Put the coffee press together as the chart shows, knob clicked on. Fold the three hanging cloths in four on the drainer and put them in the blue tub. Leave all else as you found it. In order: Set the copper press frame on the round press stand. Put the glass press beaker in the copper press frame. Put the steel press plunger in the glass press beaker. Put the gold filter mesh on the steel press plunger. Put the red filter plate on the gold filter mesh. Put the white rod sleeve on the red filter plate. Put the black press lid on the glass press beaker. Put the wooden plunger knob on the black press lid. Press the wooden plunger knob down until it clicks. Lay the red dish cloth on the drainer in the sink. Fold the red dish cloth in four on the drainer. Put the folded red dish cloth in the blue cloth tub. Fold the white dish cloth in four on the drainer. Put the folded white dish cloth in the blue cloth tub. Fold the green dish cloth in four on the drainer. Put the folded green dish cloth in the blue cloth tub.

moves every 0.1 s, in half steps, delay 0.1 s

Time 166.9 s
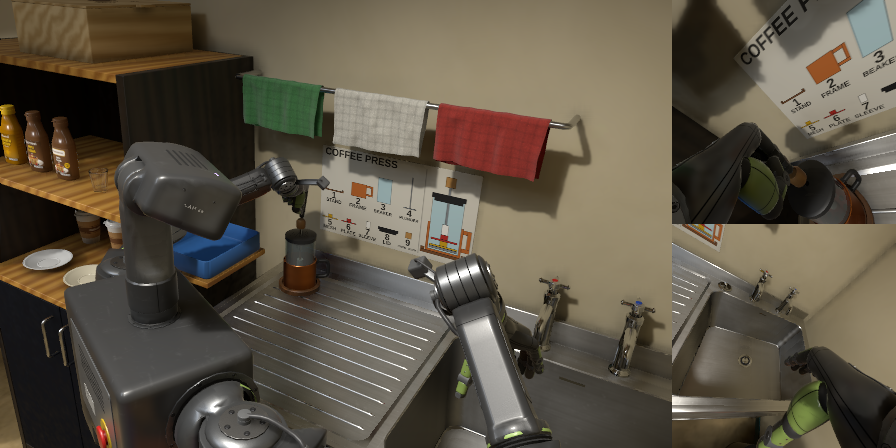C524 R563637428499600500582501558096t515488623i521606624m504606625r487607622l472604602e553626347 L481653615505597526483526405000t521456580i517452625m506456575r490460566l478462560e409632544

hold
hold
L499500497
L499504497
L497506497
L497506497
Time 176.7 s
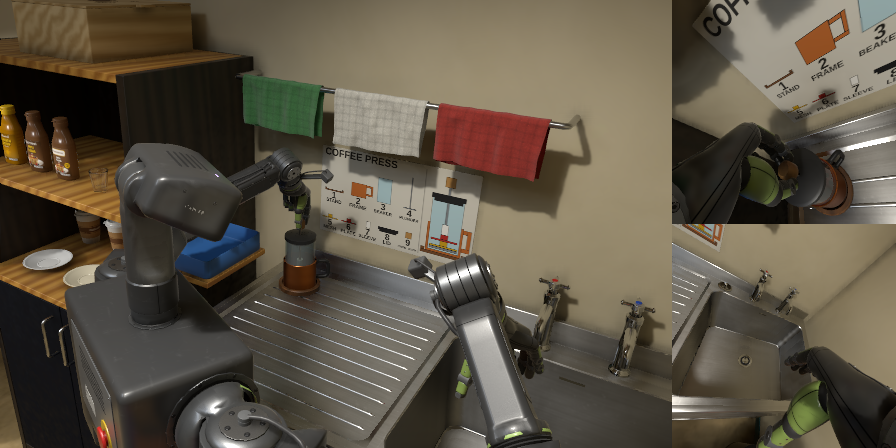C524 R563637428499600500582501558096t515488623i521606624m504606625r487607622l472604602e553626348 L481658615500600500483500402020t515472625i524437626m506436626r490460566l479461560e419629544

Lt501482494i498509497m500508496l501500497
Li498510497m500509496r500500497
Lr500500497l501499498
Lm499509497l501500498
Lr500500497l500500498
hold
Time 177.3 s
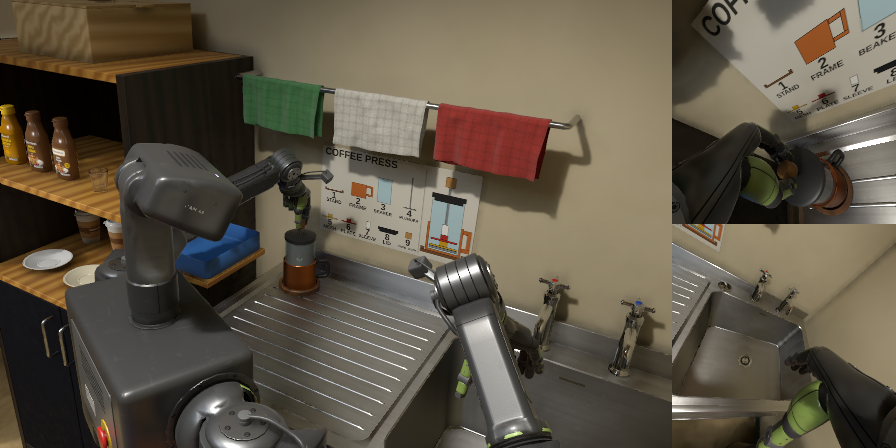C524 R563637428499600500582501558096t515488623i521606624m504606625r487607622l472604602e553626348 L481658615500600500482500402018t515470624i524438625m506437625r490460561l479460555e419630544

Lr500499497l500500498
hold
Lr500499498l500499498
L499494497
hold
Lr500498499l500499499
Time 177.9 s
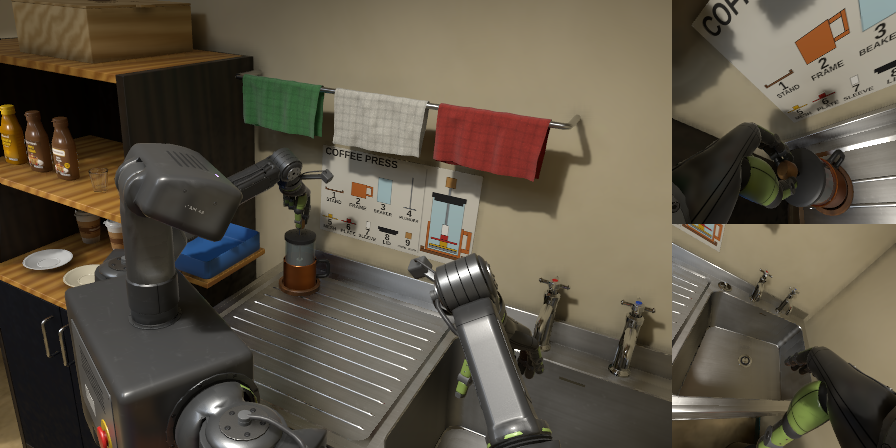C524 R563637428499600500582501558096t515488623i521606624m504606625r487607622l472604602e553626348 L481658615500600500483500402018t515471624i523438625m506437625r490459557l478459552e419629544

L500496496
hold
L499494497
L499492497
L500490496
L498488495
L499488497
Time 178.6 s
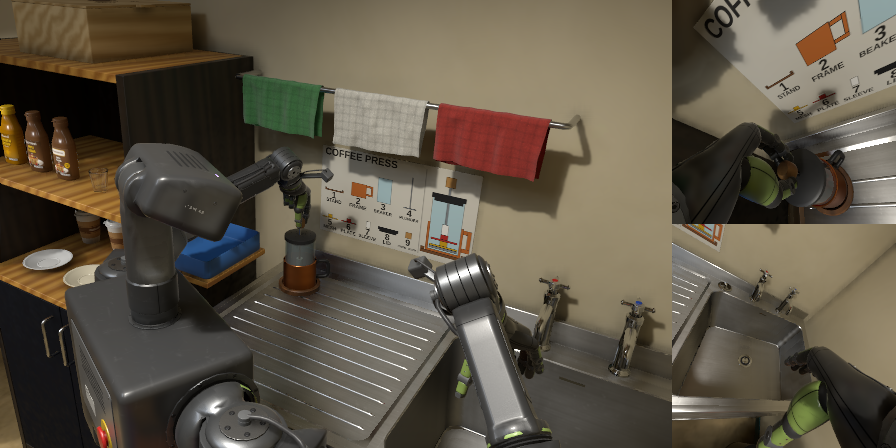C524 R563637428499600500582501558096t515488623i521606624m504606625r487607622l472604602e553626348 L481657615500600500483500402018t515471624i523438625m506437625r490457556l478458551e419629544

L499490497
L500492496
hold
hold
hold
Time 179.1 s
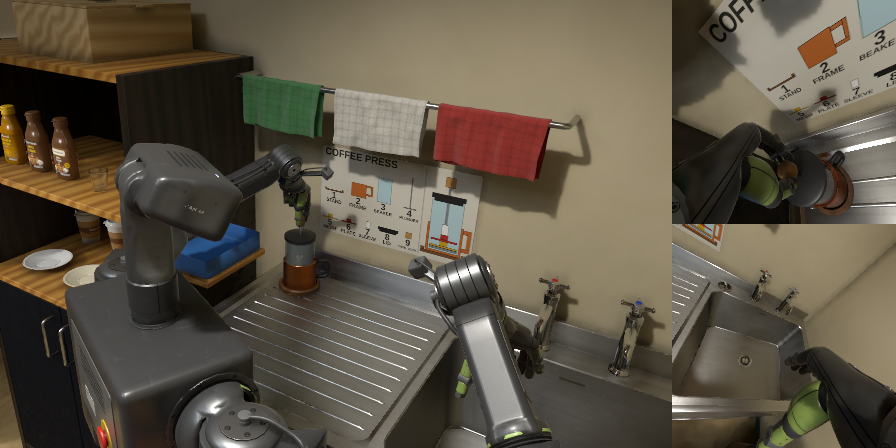C524 R563637428499600500582501558096t515488623i521606624m504606625r487607622l472604602e553626348 L481656615500600500482500402018t515471624i523438625m506437625r490457556l478458551e419629544

L499498497
L501502498
L501504498
L501504498
L500504500
L500504500
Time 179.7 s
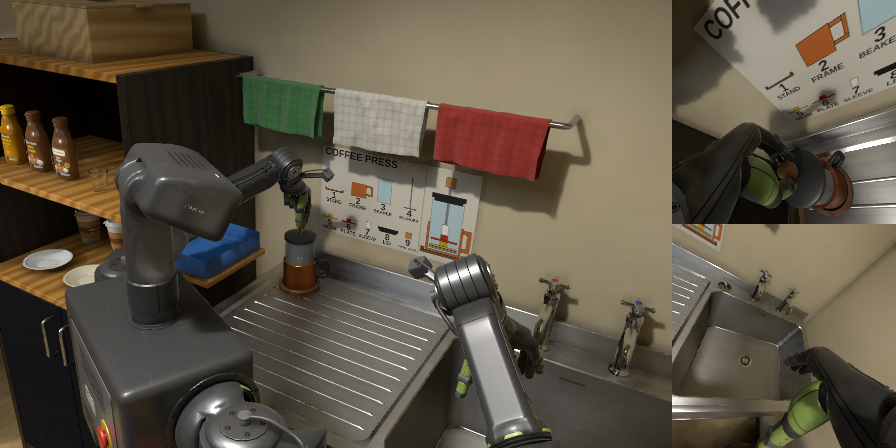C524 R563637428499600500582501558096t515488623i521606624m504606625r487607622l472604602e553626348 L481657615500600500482500402018t515471624i523438625m506437625r490457556l478458551e419629544

L499500497
hold
hold
Lt501486496i499508498m500507497
Lt500495499i500503499m500503499
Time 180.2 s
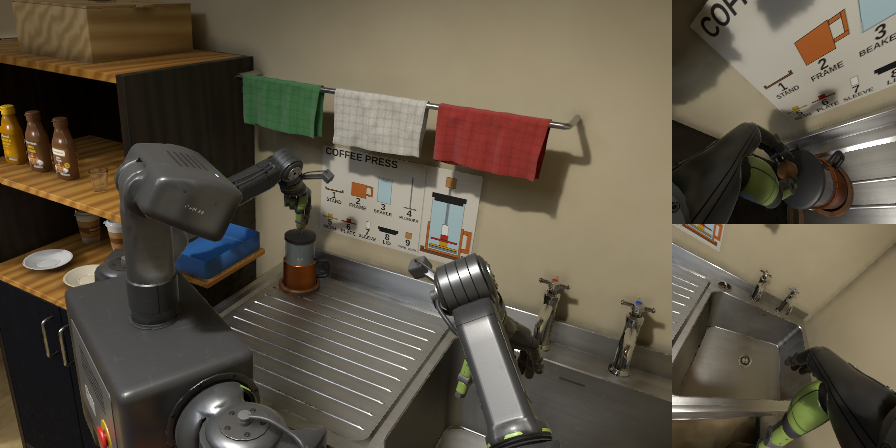C524 R563637428499600500582501558096t515488623i521606624m504606625r487607622l472604602e553626348 L481658615500600500482500402018t515471624i524438626m506437625r490457556l478458551e419630544

Lt500501500i500499500m500499500
Lt500503500i500497500m500497500
Lt500504500i499495500m500495500
L499498497t500515500i500484500m500484500r500502503l500501501
Lt500512500i500486500m500487500r500502506l501502505
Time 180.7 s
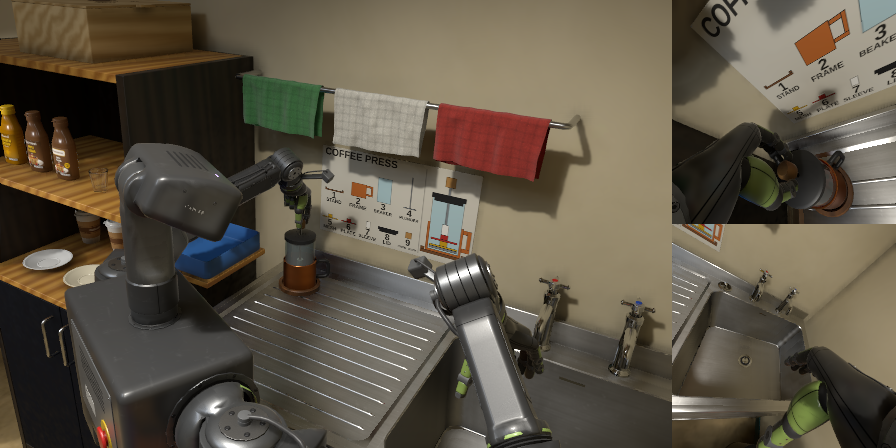C524 R563637428499600500582501558096t515488623i521606624m504606625r487607622l472604602e553626348 L481658615500600500482500402028t515475624i523433626m506432626r490457556l478458551e419629544

Lr500502506l501501504
Lr500500502
Lr500500502l500500502
Lr500500502
Lr500501503
Lr500500502l500500502
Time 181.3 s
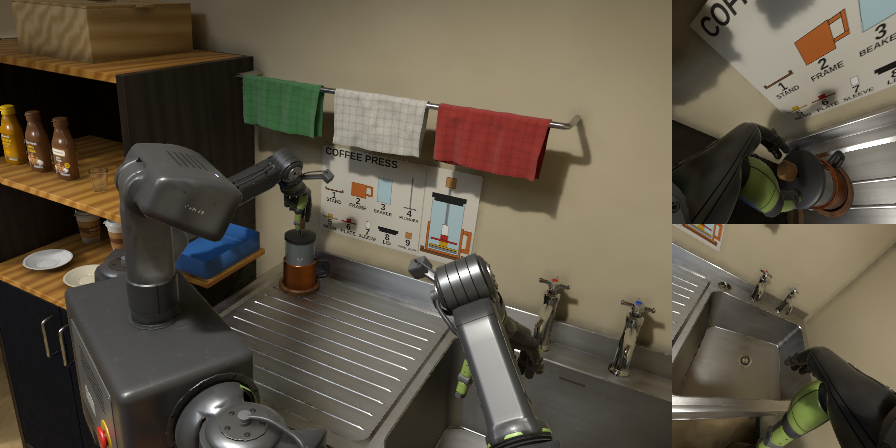C524 R563637428499600500582501558096t515488623i521606624m504606625r487607622l472604602e553626348 L481658615500600500482500402051t515486624i524420626m506421626r490460564l478460557e419630544

Lr500500502
hold
Ll501500501
hold
L499494497
L499484497l500501501
L499472497
L497462497
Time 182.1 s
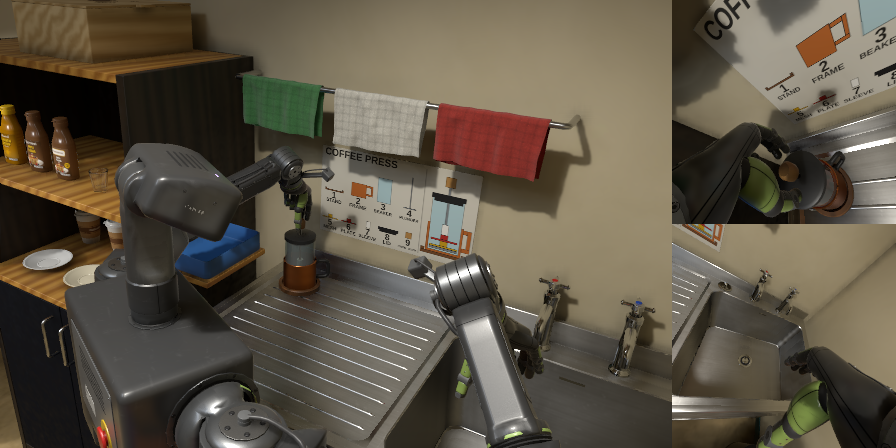C524 R563637428499600500582501558096t515488623i521606624m504606625r487607622l472604602e553626348 L481655616500600500482500402051t515486624i524420626m506421626r490460566l479461560e420628544

L497456497
L500458496
L500464496
L499478497
hold
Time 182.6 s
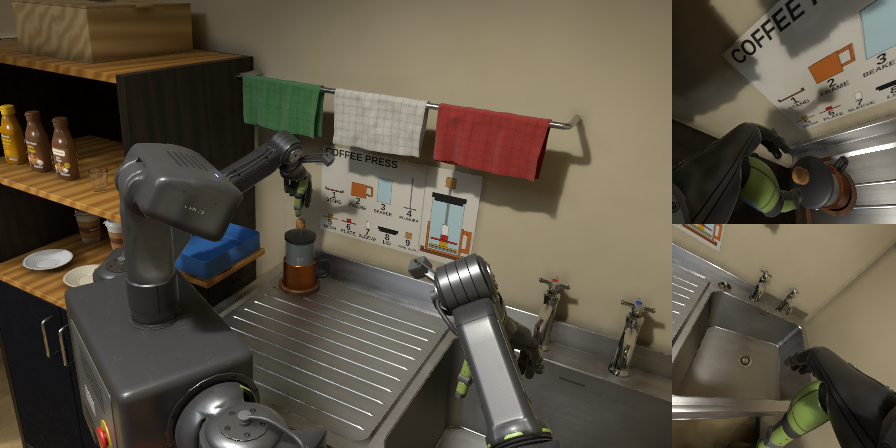C524 R563637428499600500582501558096t515488623i521606624m504606625r487607622l472604602e553626348 L481647615500600500482500402051t515486624i524420626m506421626r490460566l479461560e422625544

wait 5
L499498497
hold
hold
hold
Rr500499500
Ri501500500m501500500r500482501l500495503
Ri502500500r501452490l503467506
Ri502500500m502500500r502439461l507440489
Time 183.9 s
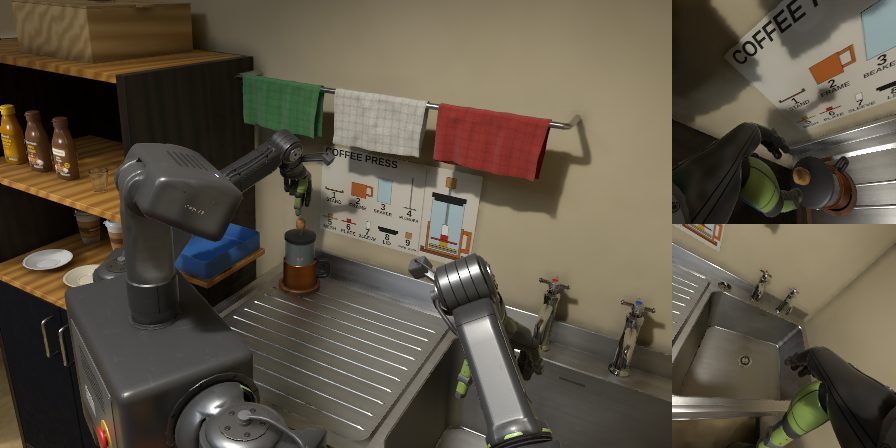C524 R563637428499600500582501558096t515488623i522605624m505606625r488582621l473592608e553626348 L481647616500600500482500402051t515486624i524420626m506421626r490460566l479461560e423625544

Rr502459450l507445459
Rr501485464l502474455
Rr501498483l501496472
Rl500500493
Rt500504501i500494501m500495500r500500495l501500497 Lt500495500i500505500m500505500
